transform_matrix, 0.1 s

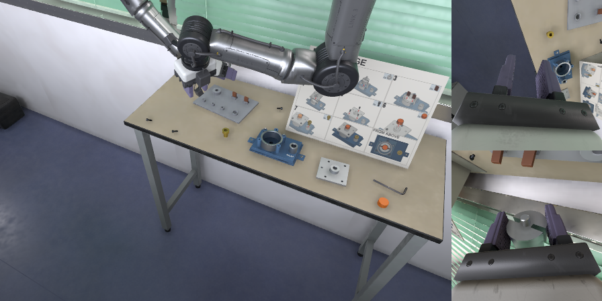R -164 -223 115, -73 35 -58, -12 -91 -40, 52. L 137 -80 287, -16 -26 -95, -96 27 9, 34. Base. Camera 624 460 798, -51 -45 -73, -66 75 0
right matrix: 0.668 -0.120 -0.734 -0.164 0.221 -0.910 0.350 -0.223 -0.711 -0.396 -0.581 0.115; gripper: 0.052
left matrix: -0.231 -0.960 -0.158 0.137 -0.929 0.265 -0.259 -0.080 0.290 0.087 -0.953 0.287; gripper: 0.034
base: 0.000 0.000 0.000

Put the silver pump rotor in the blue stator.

right matrix: 0.428 -0.340 -0.837 -0.154 0.060 -0.914 0.402 -0.194 -0.902 -0.223 -0.371 0.135; gripper: 0.042
left matrix: -0.284 -0.936 -0.208 0.074 -0.905 0.334 -0.265 -0.087 0.317 0.113 -0.942 0.279
